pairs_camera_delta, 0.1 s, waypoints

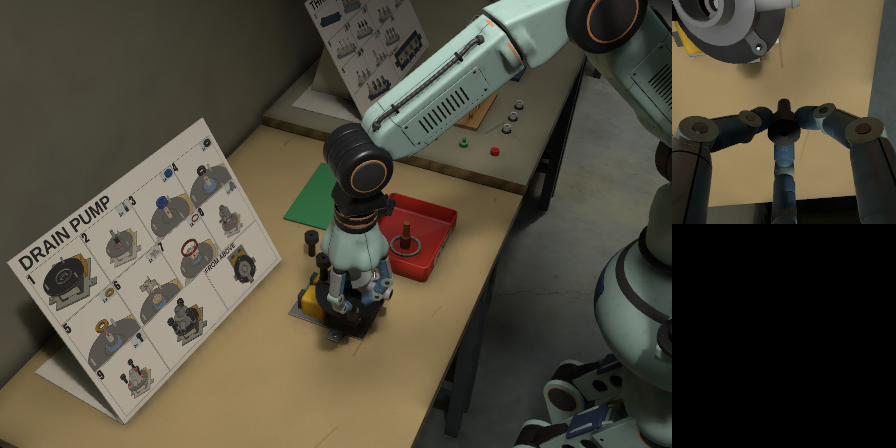R 25 108 1134, -1 76 65, 45 59 -67, 21, tips 0 -18 146, 16 9 146, -16 9 146. Base. Camera 976, 1 -76 -65

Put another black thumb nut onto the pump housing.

position x=+3 y=-31 z=+29 rotation rx=+0.6 ry=-27.8 rz=-24.1 grip=-15 thumb thumb_x=+0 thumb_y=+11 thumb_z=-5 index index_x=-14 index_y=-8 index_z=-7 middle middle_x=+14 middle_y=-9 middle_z=-8 | base forward=+0 left=+0 turn_left=+0.0
